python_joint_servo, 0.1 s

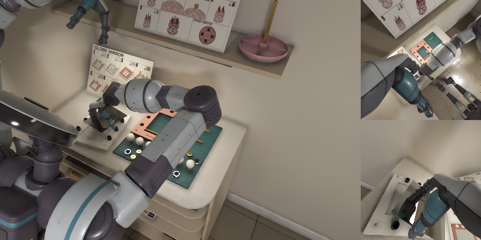R joints 137 18 -108 110 87 -36 14, 591 218 90, 3 1 -100, 16 99 1, 119, tips 21 -17 150, 30 134 152, 6 131 154. L joints 162 39 -88 82 132 -115 45, 575 154 588, -68 0 -74, -71 27 65, 119, tips 21 14 152, 30 -130 154, 6 -130 154. Torso joints 354. Base. Camera -89 -512 1017, 65 28 -70, 42 -91 3
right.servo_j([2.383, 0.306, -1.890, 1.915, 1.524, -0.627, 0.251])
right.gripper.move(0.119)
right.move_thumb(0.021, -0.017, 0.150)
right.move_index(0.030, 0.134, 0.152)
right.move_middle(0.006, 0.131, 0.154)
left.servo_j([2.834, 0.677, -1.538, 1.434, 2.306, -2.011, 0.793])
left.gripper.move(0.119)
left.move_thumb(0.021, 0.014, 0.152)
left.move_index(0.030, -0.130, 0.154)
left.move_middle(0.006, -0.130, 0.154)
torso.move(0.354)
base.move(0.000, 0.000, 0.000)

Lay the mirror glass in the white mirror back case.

right.servo_j([2.333, 0.274, -1.844, 1.875, 1.660, -0.652, -0.007])
right.gripper.move(0.113)
right.move_thumb(0.021, -0.002, 0.154)
right.move_index(0.030, 0.122, 0.155)
right.move_middle(0.006, 0.127, 0.155)
left.servo_j([2.833, 0.676, -1.539, 1.434, 2.306, -2.010, 0.794])
